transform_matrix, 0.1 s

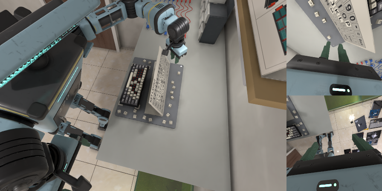R 344 -262 335, 0 0 -100, 0 -100 0, 110. L 560 353 147, 9 10 -99, -72 69 0, 26. Base. Camera 530 -233 770, -12 46 -88, 97 24 -1
right matrix: 1.000 0.000 0.003 0.344 0.000 -1.000 -0.001 -0.262 0.003 0.001 -1.000 0.335; gripper: 0.110
left matrix: -0.688 -0.720 0.094 0.560 -0.713 0.694 0.099 0.353 -0.136 0.001 -0.991 0.147; gripper: 0.026
base: 0.000 0.000 0.000

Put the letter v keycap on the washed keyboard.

right matrix: 1.000 0.000 0.003 0.344 0.000 -1.000 0.000 -0.262 0.003 0.000 -1.000 0.335
left matrix: -0.885 -0.445 0.134 0.588 -0.441 0.895 0.061 0.363 -0.147 -0.005 -0.989 0.112
